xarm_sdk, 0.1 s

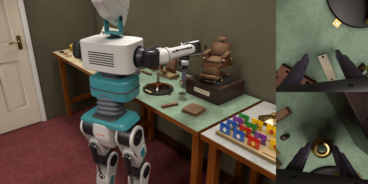R 590 -229 45, 0 1 -100, -91 -40 -1, 61. L 537 127 58, 0 0 -100, -93 -36 0, 76. Base. Camera -1134 -848 753, 79 46 -40, 49 -87 -4
right.set_servo_cartesian([590.3, -229.2, 45.2, -179.6, 0.3, -66.2])
right.set_gripper_position(406)
left.set_servo_cartesian([537.3, 127.4, 58.2, -180.0, 0.0, -69.0])
left.set_gripper_position(503)
base.move(0.0, 0.0, 0.0)

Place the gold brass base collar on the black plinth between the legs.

right.set_servo_cartesian([566.5, -203.8, 81.4, -179.8, 0.1, -59.0])
right.set_gripper_position(340)
left.set_servo_cartesian([537.1, 127.6, 58.2, -179.8, 0.0, -69.0])
